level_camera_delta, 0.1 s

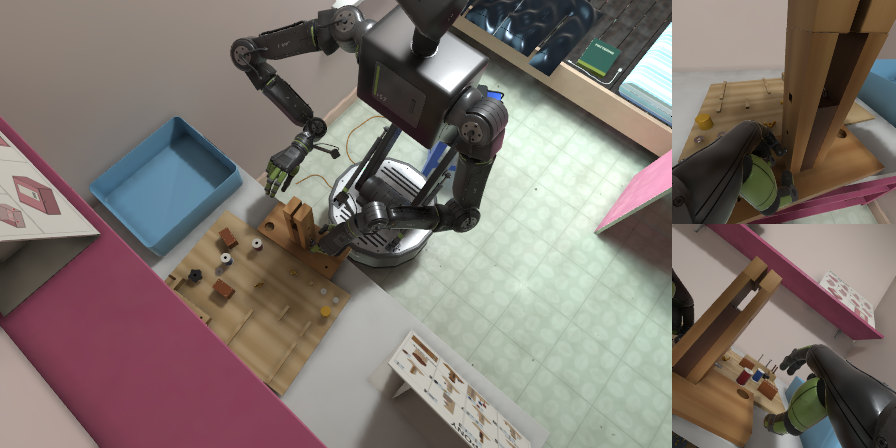R -169 1164 560, -44 64 -63, -37 -77 -53, 66, tips 15 6 125, 24 87 126, 6 88 126, -10 40 66, -21 39 60. L -51 1214 424, -50 79 35, 57 0 82, 11, tips 17 -28 107, 17 -65 108, 6 -43 74, -10 -41 66, -21 -39 59. Base. Camera 1261, 1 93 36, 100 -1 0

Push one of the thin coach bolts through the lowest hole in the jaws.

R500500500t500500500m500501500r500500500l500500500 L499500500500500500501t500501500i499500500m500500499r500500500l500500500 B500500500
